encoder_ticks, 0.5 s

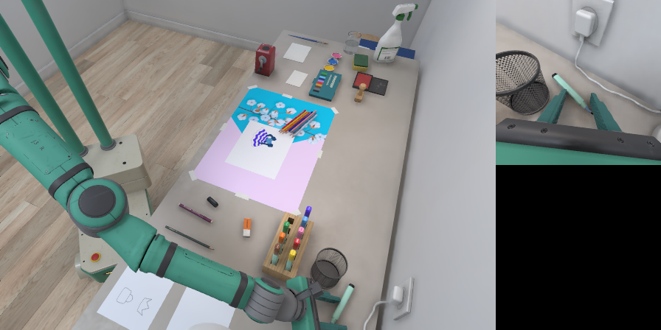R joints -23 69 -93 28 -65 28 -43, 734 648 17, 23 71 -67, 95 -31 0, 58. Camera 820 357 891, -57 23 -79, 36 93 1
1790,2837,990,2362,1312,2367,1556,58

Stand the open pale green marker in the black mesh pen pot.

1793,2839,982,2373,1307,2364,1568,52
